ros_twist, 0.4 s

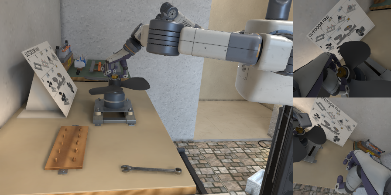R 545 -316 255, 0 0 -100, 100 6 0, 24, tips 17 20 106, 16 73 108, 6 44 74, -10 40 66, -22 39 60. L 633 -64 154, 3 1 -100, -99 -11 -3, 22, tips 16 -21 106, 17 -72 108, 6 -44 74, -10 -40 66, -21 -39 59. Base. Camera 358 954 414, 12 -94 -31, -99 -15 6

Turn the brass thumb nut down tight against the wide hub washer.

right_twist: {linear: {x: 0.000, y: 0.000, z: 0.000}, angular: {x: 0.00, y: 0.00, z: 0.00}}
right_gripper: {position: 0.024}
right_thumb: {thumb_x: 0.000, thumb_y: 0.000, thumb_z: 0.000}
right_index: {index_x: 0.000, index_y: 0.000, index_z: 0.000}
right_middle: {middle_x: 0.000, middle_y: 0.000, middle_z: 0.000}
right_ring: {ring_x: 0.000, ring_y: 0.000, ring_z: 0.000}
right_little: {little_x: 0.000, little_y: 0.000, little_z: 0.000}
left_twist: {linear: {x: -0.002, y: 0.002, z: -0.002}, angular: {x: 0.00, y: 0.00, z: 0.00}}
left_gripper: {position: 0.014}
left_thumb: {thumb_x: 0.003, thumb_y: -0.013, thumb_z: 0.000}
left_index: {index_x: 0.000, index_y: 0.013, index_z: 0.000}
left_middle: {middle_x: 0.000, middle_y: 0.000, middle_z: 0.000}
left_ring: {ring_x: 0.000, ring_y: 0.000, ring_z: 0.000}
left_little: {little_x: 0.000, little_y: 0.000, little_z: 0.000}
cmd_vel: {linear: {x: 0.000, y: 0.000}, angular: {z: 0.000}}
